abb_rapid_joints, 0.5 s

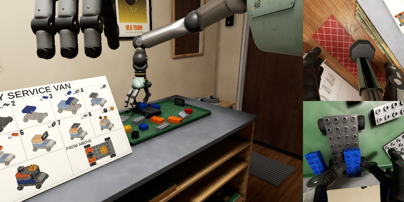R joints 61 65 -76 66 -71 -5 44, 517 -571 61, 3 2 -100, 72 69 3, 25, tips 0 -22 144, 23 78 145, 0 20 145, -23 78 144. L joints 142 45 -122 126 -75 32 -104, 437 210 396, 0 0 -100, 0 -100 0, 126, tips 0 76 145, 23 -74 147, 0 -74 147, -23 -74 147. Torso joints 881. Base. Camera 339 475 397, 11 -95 -29, -99 -10 -4
T_ROB_R: MoveAbsJ [61.4,65.4,-76.4,65.7,-71.4,-4.7,44.3], vmax, fine, tool0;
T_ROB_R: g_MoveTo 24.5;
T_ROB_R: Set_thumb [0.0,-22.4,143.9];
T_ROB_R: Set_index [23.0,77.8,145.3];
T_ROB_R: Set_middle [0.0,19.8,145.4];
T_ROB_R: Set_ring [-23.0,78.3,144.4];
T_ROB_L: MoveAbsJ [142.1,44.7,-121.8,126.1,-74.8,32.0,-104.3], vmax, fine, tool0;
T_ROB_L: g_MoveTo 126.1;
T_ROB_L: Set_thumb [0.0,75.8,144.9];
T_ROB_L: Set_index [23.0,-74.1,146.5];
T_ROB_L: Set_middle [0.0,-74.1,146.5];
T_ROB_L: Set_ring [-23.0,-74.1,146.5];
Set_torso [881.1];
Set_base [0.0,0.0,0.0];

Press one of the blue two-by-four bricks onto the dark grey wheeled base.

T_ROB_R: MoveAbsJ [60.4,63.6,-76.9,62.6,-70.0,-4.1,42.9], vmax, fine, tool0;
T_ROB_R: g_MoveTo 9.5;
T_ROB_R: Set_thumb [0.0,2.7,132.9];
T_ROB_R: Set_index [23.0,77.4,145.5];
T_ROB_R: Set_middle [0.0,-17.8,125.2];
T_ROB_R: Set_ring [-23.0,78.4,144.3];
T_ROB_L: MoveAbsJ [141.8,43.8,-121.8,125.3,-74.7,32.2,-104.3], vmax, fine, tool0;
Set_torso [880.1];
Set_base [0.0,0.1,0.0];
